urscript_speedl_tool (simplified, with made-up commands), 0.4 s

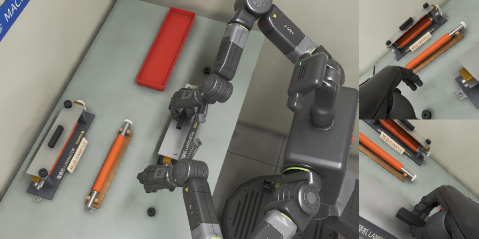R 21 1330 820, 0 100 0, -94 0 33, 11, tips 15 31 124, 24 57 126, 6 58 125, -9 40 58, -21 40 53. L -50 1335 579, 0 100 0, 95 0 -33, 64, tips 15 -7 124, 24 -86 125, 6 -86 125, -10 -41 66, -21 -39 60. Base. Camera 1456, 1 85 52, 100 -1 0

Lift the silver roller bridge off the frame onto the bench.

right: speedl(in_tool([0.001, -0.082, -0.063, 0.00, 0.00, 0.00]), a=5)
right: rq_move(255)
right: set_thumb([0.000, 0.000, 0.000])
right: set_index([0.000, 0.000, 0.000])
right: set_middle([0.000, 0.000, 0.000])
right: set_ring([-0.002, 0.002, -0.002])
right: set_little([-0.001, 0.002, -0.002])
left: speedl(in_tool([0.000, 0.000, 0.000, 0.00, 0.00, 0.00]), a=5)
left: rq_move(84)
left: set_thumb([0.000, 0.000, 0.000])
left: set_index([0.000, 0.000, 0.000])
left: set_middle([0.000, 0.000, 0.000])
left: set_ring([0.000, 0.000, 0.000])
left: set_little([0.000, 0.000, 0.000])
set_base([0.000, 0.000, 0.000])
